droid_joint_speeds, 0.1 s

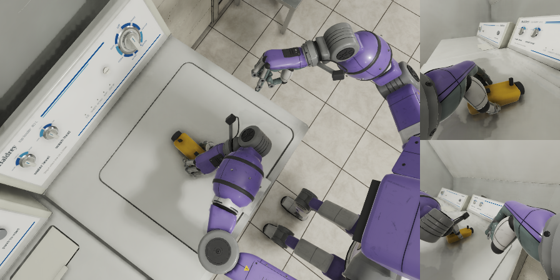R joints 63 53 -13 114 88 -60 14, 522 -166 193, 15 60 -79, 82 37 44, 0, tips 21 44 80, 18 48 124, 6 44 74, -10 40 66. L joints 109 14 -97 93 40 -115 165, 580 66 34, 55 2 -84, -14 -98 -11, 53, tips 15 -11 124, 21 -79 125, 4 -79 125, -13 -78 122. Torso joints 426. Camera 462 148 948, 11 -16 -98, -82 -58 0

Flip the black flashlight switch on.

[-0.01, 0.00, 0.00, 0.00, 0.00, 0.01, -0.01, 1.00, 0.000, 0.000, 0.000, 0.000, 0.000, 0.000, 0.000, 0.000, 0.000, 0.000, 0.000, 0.000, 0.47, 0.04, -0.12, 0.17, 0.48, -0.01, 0.08, 0.25, 0.000, 0.042, 0.000, 0.000, -0.050, 0.000, 0.000, -0.058, 0.005, 0.000, -0.054, 0.000, 0.003]
